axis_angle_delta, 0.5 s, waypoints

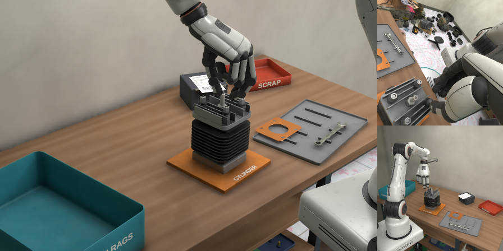R 463 202 243, 0 0 -100, -69 -72 0, 18, tips 22 47 177, 33 86 178, 9 86 178, -14 57 94, -31 56 84. Base. Camera -661 964 904, 75 -44 -49, -49 -87 2

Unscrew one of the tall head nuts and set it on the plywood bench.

position: 0.0 0.1 -3.4; rotation: 0.60 -0.41 -0.68 0.7; gripper: 1.1; thumb: 0.0 0.5 0.0; index: 0.0 -0.3 0.1; middle: 0.0 -0.4 0.1; ring: 0.0 0.0 0.1; little: 0.0 -0.1 0.0
base: 0.0 0.0 0.0
